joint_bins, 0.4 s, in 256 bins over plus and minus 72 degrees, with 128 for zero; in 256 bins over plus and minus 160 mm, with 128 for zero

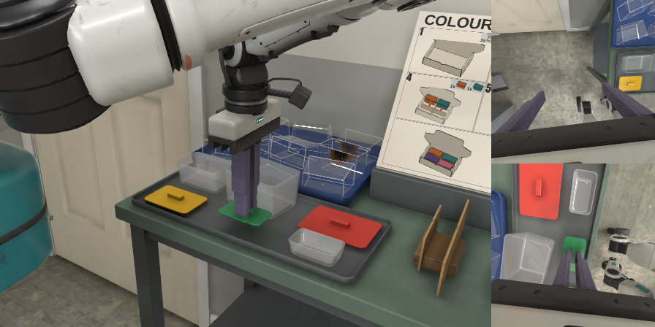R joints 109 44 -125 112 -85 65 -22, 420 -209 51, 1 0 -100, -100 9 -1, 11. L joints 107 34 -93 79 103 -98 46, 527 200 233, 0 0 -100, 0 -100 0, 128. Torso joints 342. Base. Camera -192 -529 439, 81 42 -41, 47 -88 1

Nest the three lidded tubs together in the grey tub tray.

133 155 131 131 126 141 107 0 128 128 128 128 128 128 128 255 128 128 128 128
